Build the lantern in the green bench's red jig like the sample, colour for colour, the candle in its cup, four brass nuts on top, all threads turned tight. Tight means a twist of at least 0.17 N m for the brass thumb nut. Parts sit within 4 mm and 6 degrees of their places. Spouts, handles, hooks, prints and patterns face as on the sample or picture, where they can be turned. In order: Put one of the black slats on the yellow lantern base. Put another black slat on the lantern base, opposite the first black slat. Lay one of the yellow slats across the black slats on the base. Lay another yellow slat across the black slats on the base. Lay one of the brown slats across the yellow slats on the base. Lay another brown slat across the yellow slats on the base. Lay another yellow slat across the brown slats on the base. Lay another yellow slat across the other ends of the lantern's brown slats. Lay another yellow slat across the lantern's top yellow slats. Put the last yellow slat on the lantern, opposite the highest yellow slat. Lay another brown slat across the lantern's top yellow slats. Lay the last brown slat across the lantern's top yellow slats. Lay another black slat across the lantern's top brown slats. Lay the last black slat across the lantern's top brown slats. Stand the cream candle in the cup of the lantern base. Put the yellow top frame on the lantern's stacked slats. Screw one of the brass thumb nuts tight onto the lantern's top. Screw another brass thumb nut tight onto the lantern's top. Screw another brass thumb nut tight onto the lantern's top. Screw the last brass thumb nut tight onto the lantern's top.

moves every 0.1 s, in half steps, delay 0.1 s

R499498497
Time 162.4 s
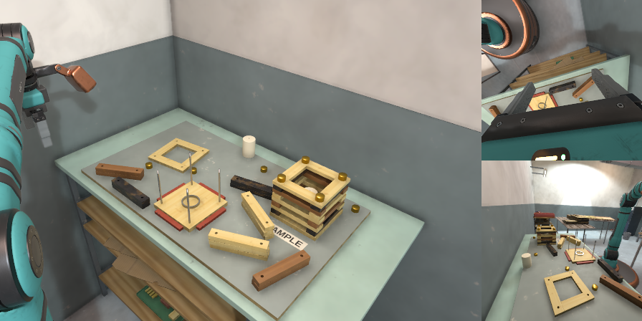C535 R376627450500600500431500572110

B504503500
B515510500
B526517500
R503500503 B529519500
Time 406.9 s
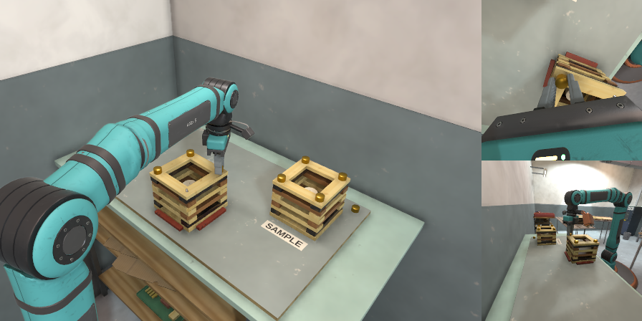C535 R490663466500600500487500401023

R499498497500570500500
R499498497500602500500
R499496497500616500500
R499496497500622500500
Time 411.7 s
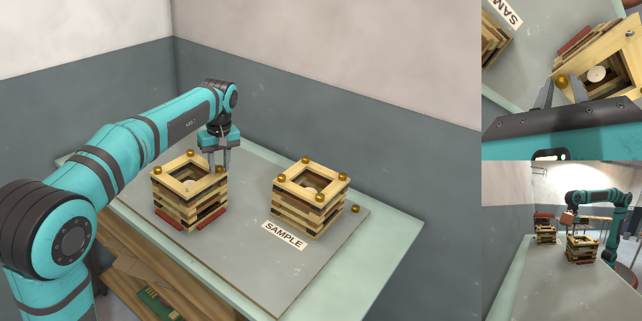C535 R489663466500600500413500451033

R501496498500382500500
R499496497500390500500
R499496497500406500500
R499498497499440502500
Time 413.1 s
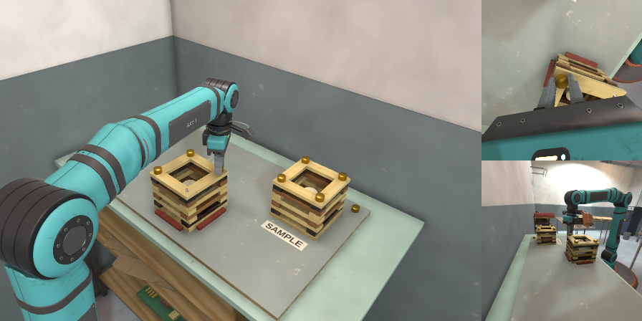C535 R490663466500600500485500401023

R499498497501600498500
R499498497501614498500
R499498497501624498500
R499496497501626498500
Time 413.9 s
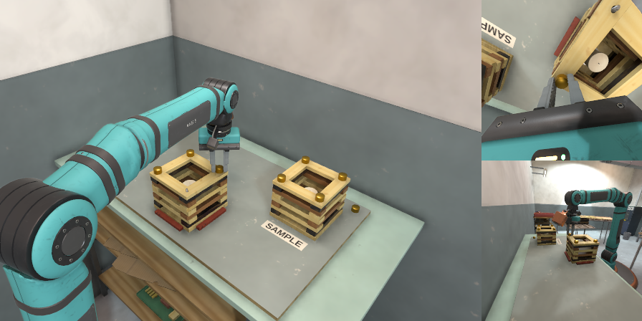C535 R490663466500600500400500501023

R501496498498626499500
R501496498498626499500
R501496498498626499500
R501496498498626499500
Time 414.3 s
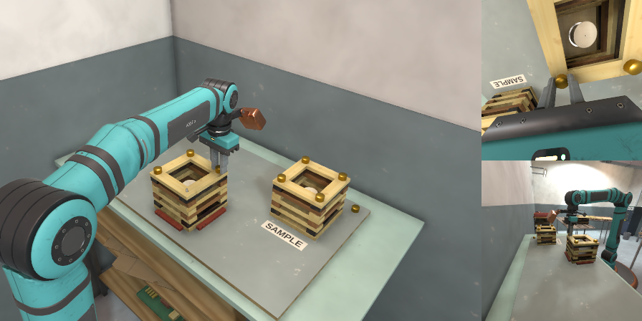C535 R489663466500600500432500573023

R501496496498626499500
R501496496498626499500
R501496496500624500500
R501496496500624500500
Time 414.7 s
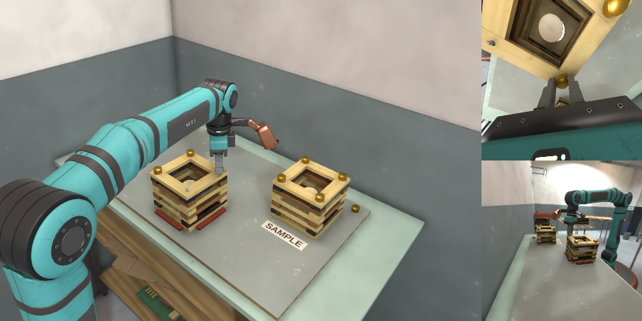C535 R489663466500600500505500600023

R501496496500626500500
R501496496499626502500
R501496496499626502500
R501496496499620502500
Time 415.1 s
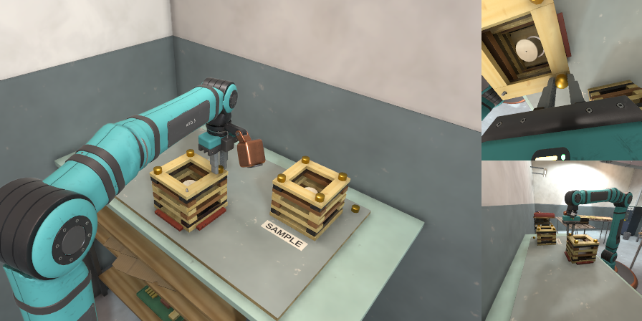C535 R489663466500600500575500566023

R501496496499592502500
R499496496499558502510
R499496496500528500500
hold
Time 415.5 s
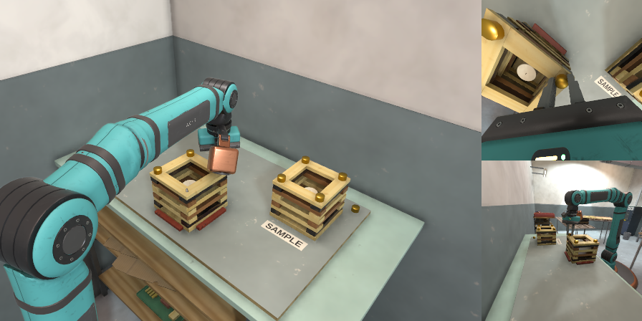C535 R490663466500600500598500518033

hold
R501498498499494502500
R501498498499468502500
R501498498500436500500
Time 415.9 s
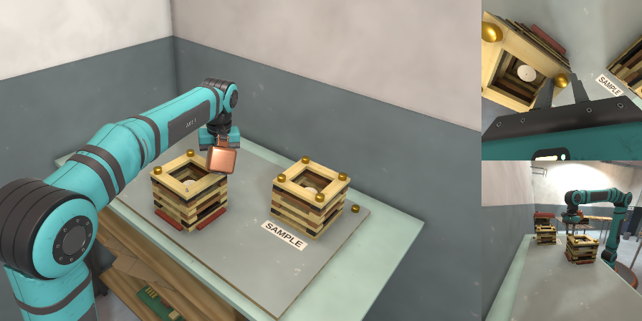C535 R490663466500600500598500518033

R499498497500406500500
R499496497500390500500
R499496497500382500500
R501498498502380501500
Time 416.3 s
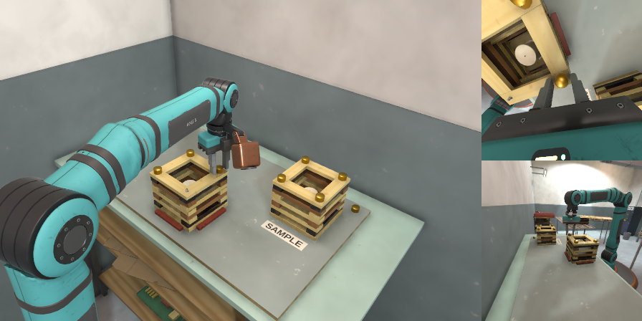C535 R490663466500600499572501570033

R499498496502380501500
R499498496502380501500
R499496497501380498500
R501496498501380498500
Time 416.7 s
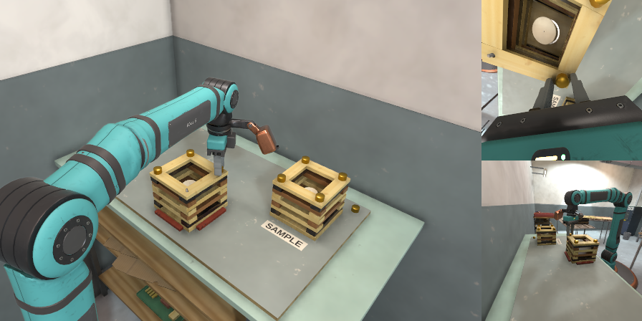C535 R490663466500600500503500600033

R501498498500380500500
R499498497502380501500
R499498497502380501500
R499496497502380501500
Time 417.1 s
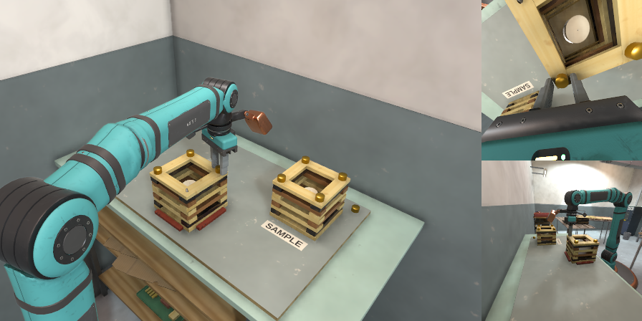C535 R490663466500600500433500574033

R501498498500380500500
R501498498500380500500
R501498498500380500500
R499496496499380502500
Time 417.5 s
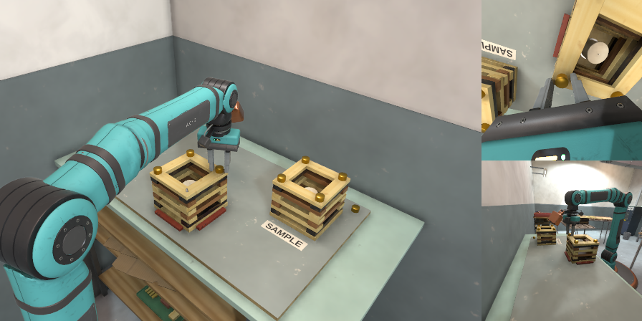C535 R490663466501600500400501507033

R499496496499380502500
R499498497501380503500
R501498498502380501500
R501498498500382500500
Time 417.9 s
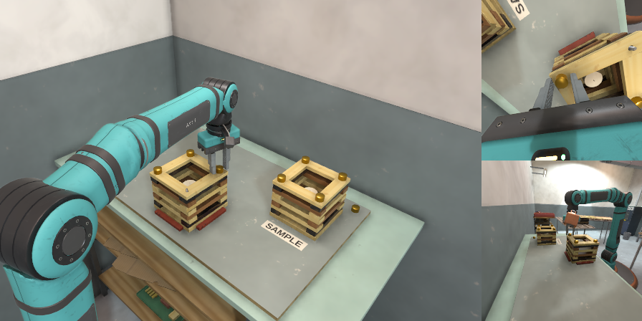C535 R490663466500600500424500435033

R501498498500390500500
R499498497499406502500
R499498497499440502500
R499496497500472500500
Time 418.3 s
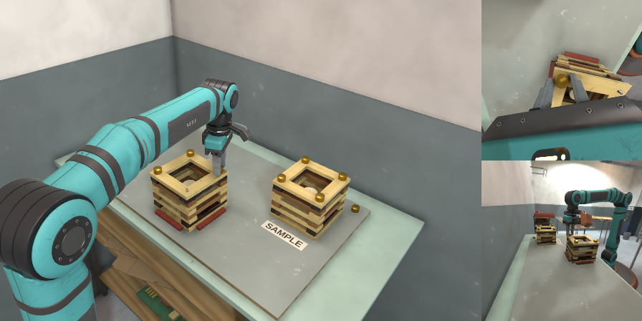C535 R490663466500600500480500402033

hold
R501496498500500500467
hold
hold
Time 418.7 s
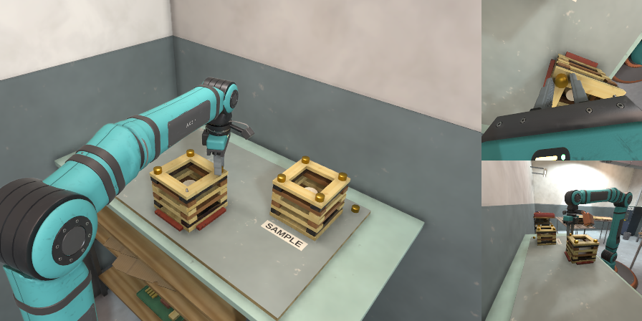C535 R490663466500600500486500401024

hold
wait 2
R499498496500534500500
R499498496500568500500
R499498496500600500500
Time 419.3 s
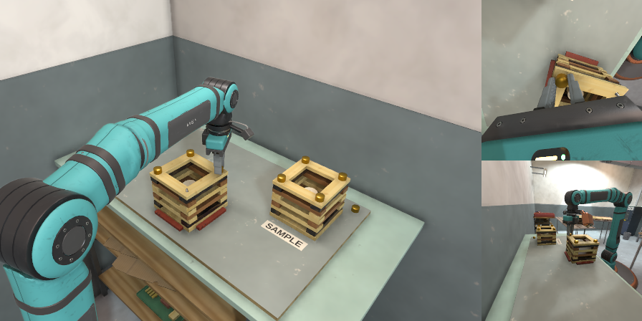C535 R490663466500600500475500403023

R499498497500616500500
R499498497500624500500
R499498497500626500500
R501498496500626500500
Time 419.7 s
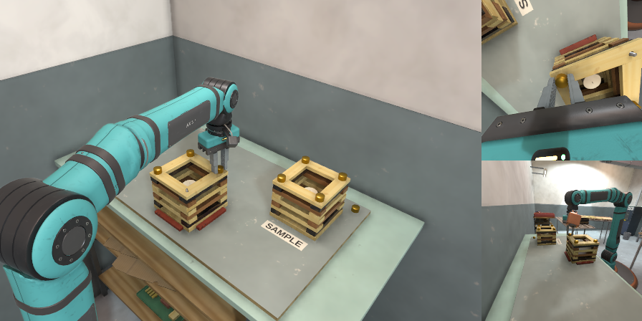C535 R490663466500600500417500444023

R501498496500626500500
R501498496500626500500
R501498498500626500500
R501498498500626500500
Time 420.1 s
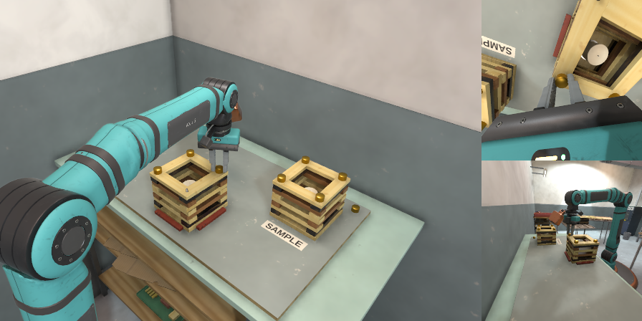C535 R490663466500600500402500521023

R501498498500626500500
R501498496500624500500
R501498496500624500500
R501498496500626500500
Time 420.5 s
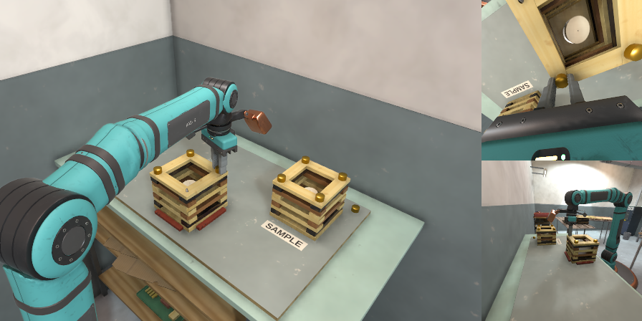C535 R490663466500600500447500585023

R501498496500626500500
R501498496500626500500
R501498496500626500500
R501498496500628500500
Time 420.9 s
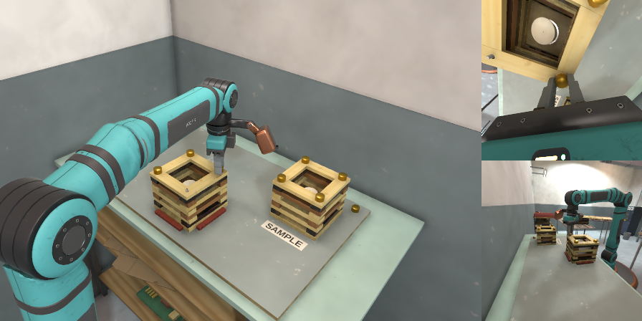C535 R490663466500600500523500597023

R501498496500628500500
R501498496500630500500
R501498496500624500500
R501498496500598500500
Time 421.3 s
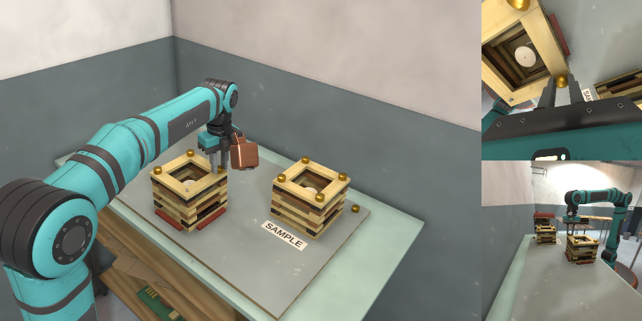C535 R489663466500600500585500552023

R501498496500566500500
R501498498500536500500
hold
hold
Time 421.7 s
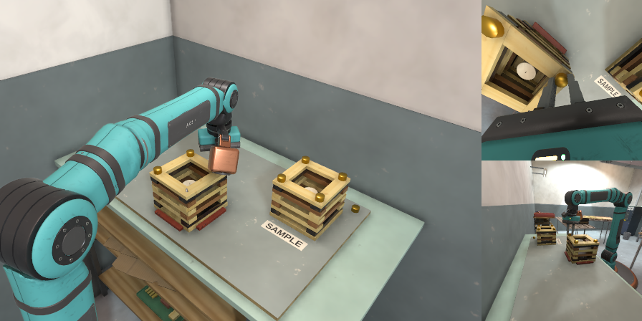C535 R490663466500600500598500521023

hold
R500498500500510500515
hold
hold
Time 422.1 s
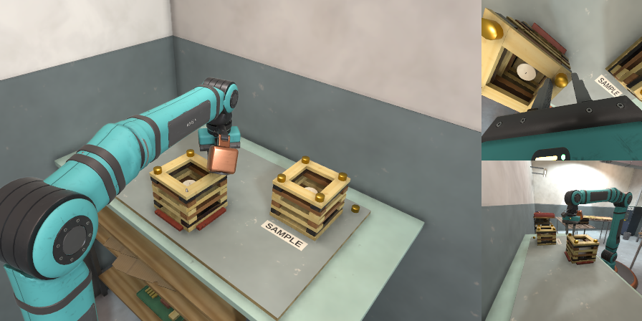C535 R490663466500600499598500518038

hold
R499488496
R499474497
R511452498502498501522
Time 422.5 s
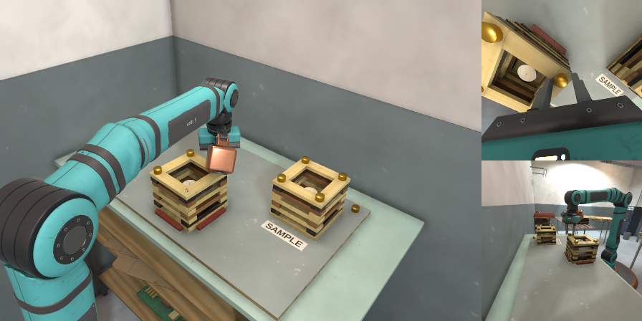C535 R490662466500600499599500516038

R534430499502492501500
R565428497500484500500
R594442499500476500500
R614464500500470500500
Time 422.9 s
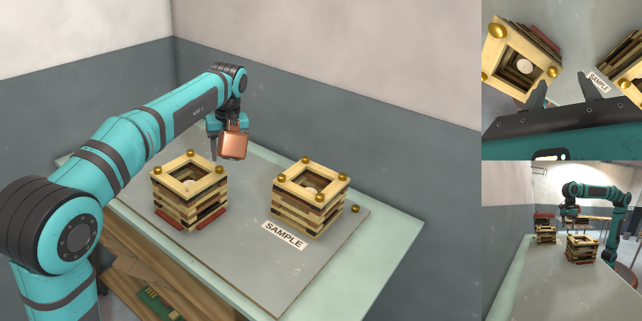C535 R499650466500600500597500525060

R625480500500468500500
R628490499501468498500
R626496498501468498500
R628498499501468498500
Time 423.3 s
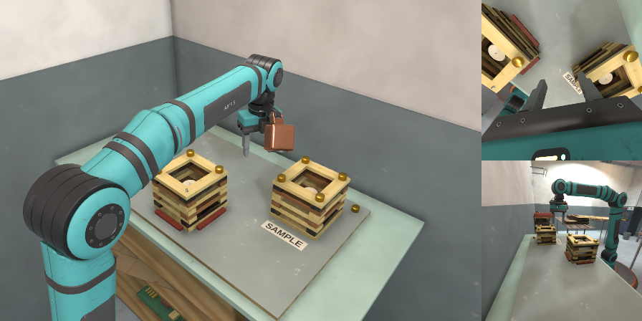C535 R519647466499600500591501541060

R627498500501468498500
R627500500501468498500
R627500500501468498500
R628500499500468500500
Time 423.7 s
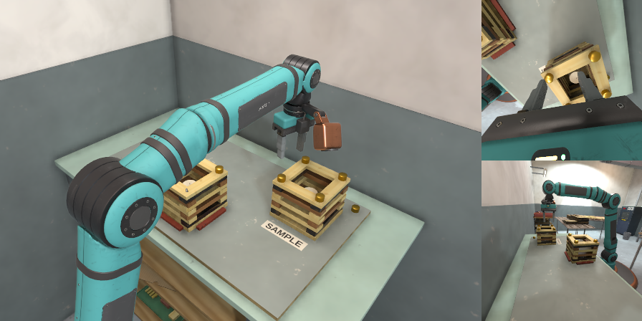C535 R543647467500600500581500559060

R627498500500468500500
R625500500501468498500
R625500500501468498500
R623506499501468498500
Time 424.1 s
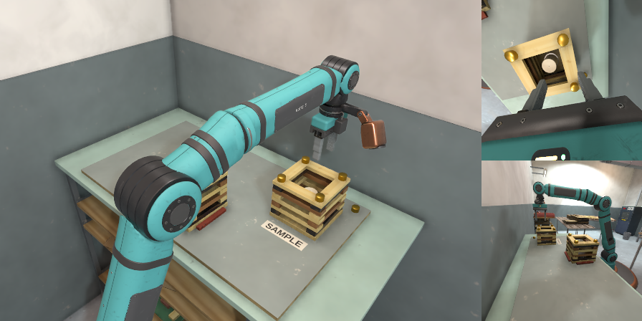C535 R566647467499600500567501575060

R623514501501468498500
R616532501501470498500
R604554499501474498500
R579580498500480500500
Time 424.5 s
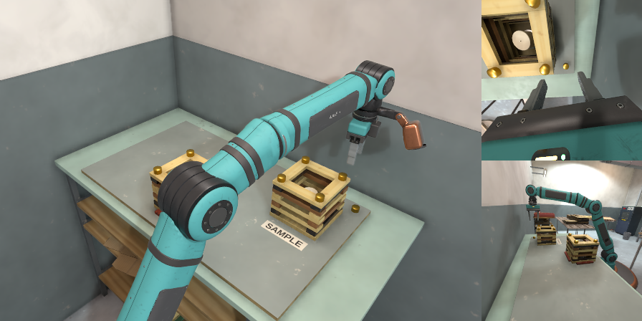C535 R588651467500600500550500586060

R545602499
R517610500501496498500
R500606500
R498588499
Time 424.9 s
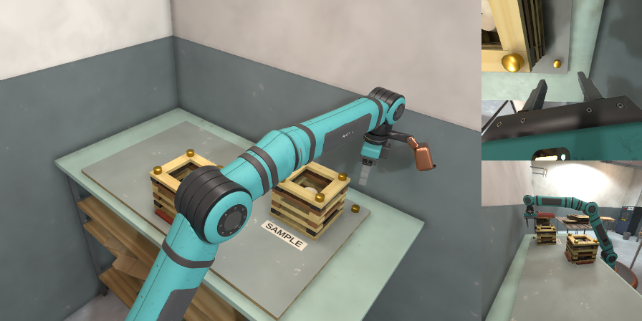C535 R597670467500600500544500590060

R498568499
R498544499
R498526499
hold
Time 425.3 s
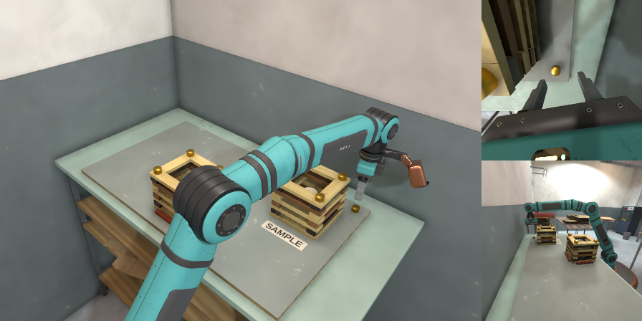C535 R597682467500600500544500590060

R498502499
hold
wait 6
R496496501
hold
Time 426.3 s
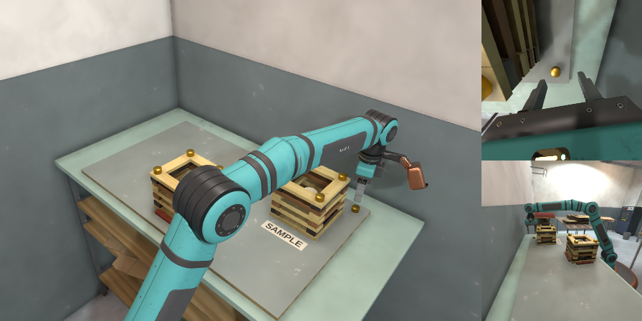C535 R597684467500600500544500590060

hold
hold
R498516499
R498534499
R498550499
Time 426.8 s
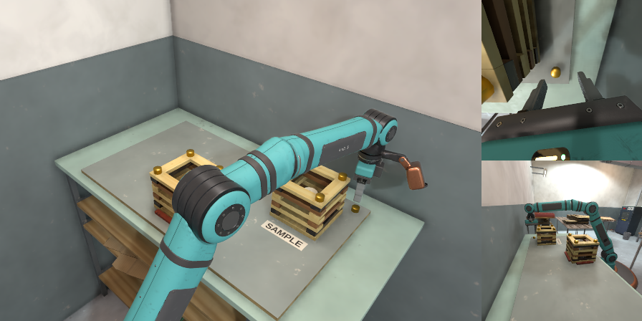C535 R597684467500600500544500590060

R498554499
R498546499
R499532497
R499514497
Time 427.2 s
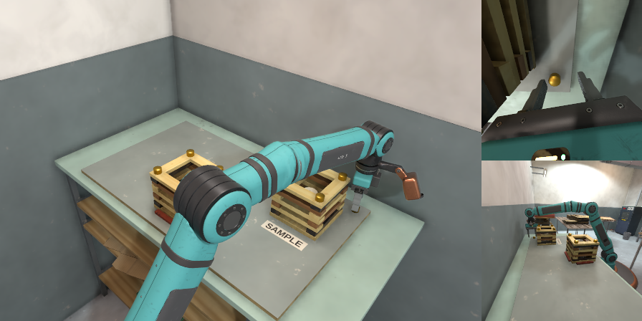C535 R597694467500600500544500590060

R498504499
hold
R498498499500498500460
R498498499500500500460
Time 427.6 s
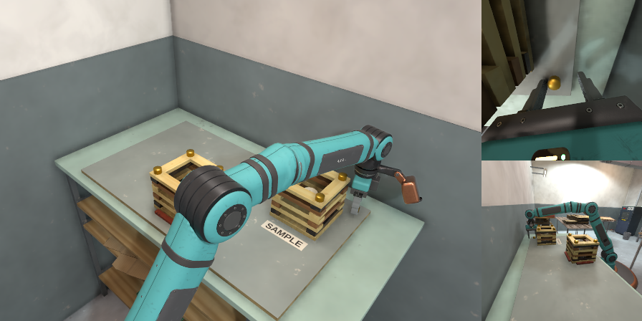C535 R596696467500600500544500590058

R498498499500500500460
R500498500500500500474
hold
hold
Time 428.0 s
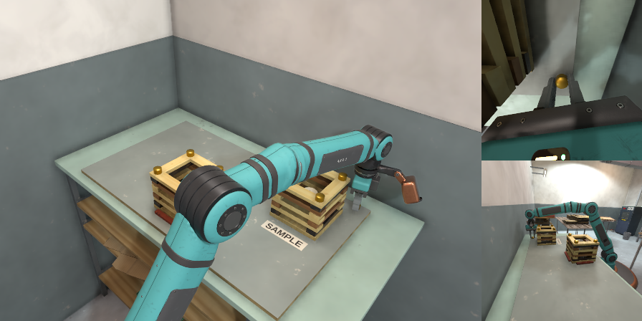C535 R597696467500600500544500590023

hold
R498480499
R498460499
R496422499
R496392499
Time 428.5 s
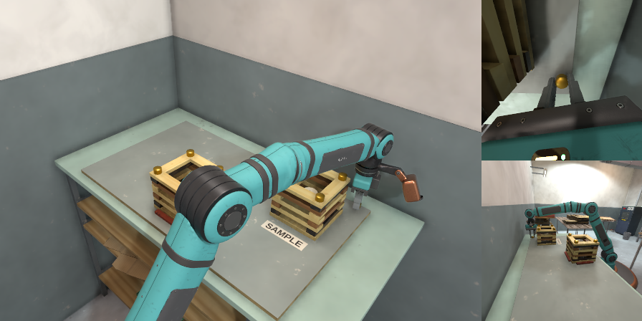C535 R597693467500600500544500590023

R492372497500498500500
R484368497500494500500
R472370494500490500500
R458372492500484500500
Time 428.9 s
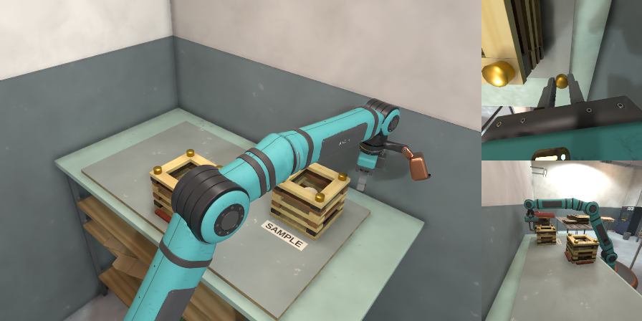C535 R596673467500600500543500590023

R439386487500476500500
R419402484500468500500
R399432479500462500500
R389458478500458500500
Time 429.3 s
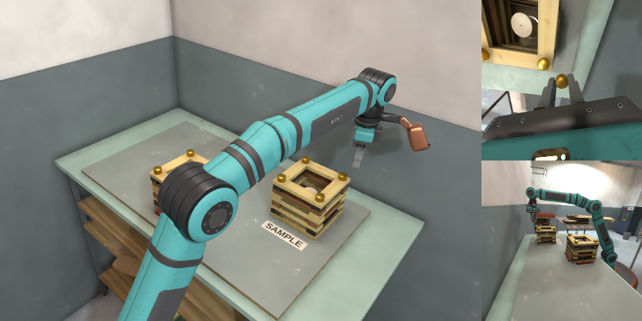C535 R586652465500600500529500596023

R385482476500456500500
R385492476500454500500
R385498476500454500500
R385498476500454500500
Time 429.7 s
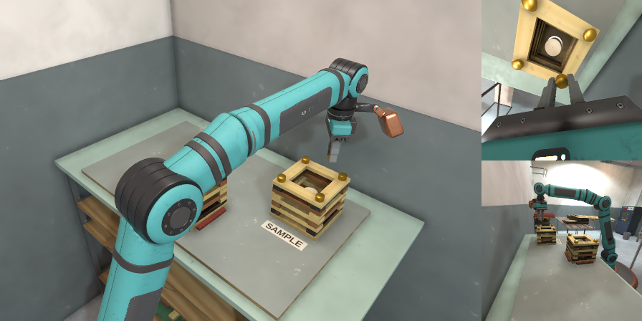C535 R565647461501600500502500600023

R385498476499456502500
R385496476499456502500
R385496476499456502500
R385496476502456501500
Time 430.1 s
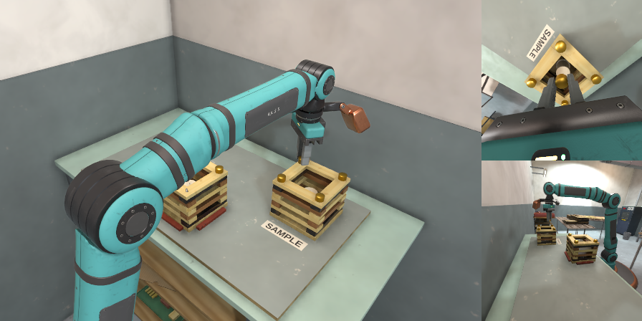C535 R545647457500600499473501596023

R385498476502456501500
R385498476502454501500
R385498476500454500500
R385496476500454500500
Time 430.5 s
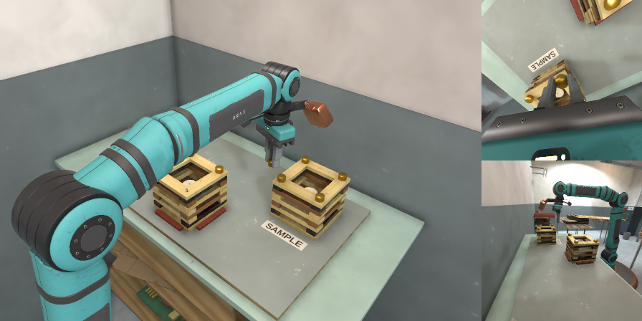C535 R524647453501600500447500585023

R385496476499456502500
R386496474499456502500
R386498474501456503500
R386498474502456501500
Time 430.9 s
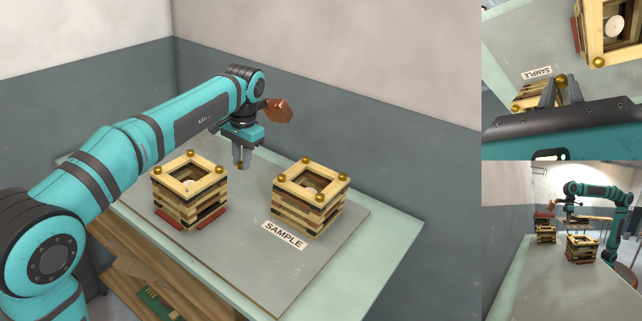C535 R500647449501600499422501563023

R389498478502456501500
R393498479499458502500
R405502481499464502500
R419504482499470502500
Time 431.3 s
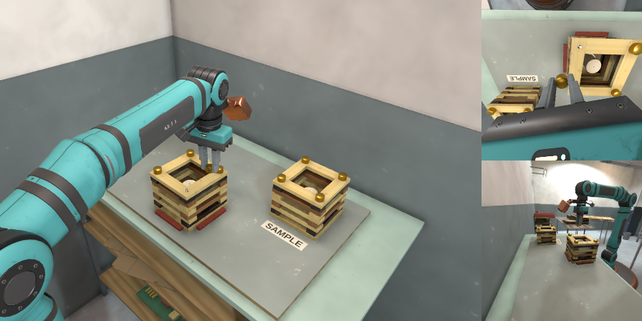C535 R480648445501600500408501539023

R440504485502476501500
R457506489501482503500
R477508494
R489508496
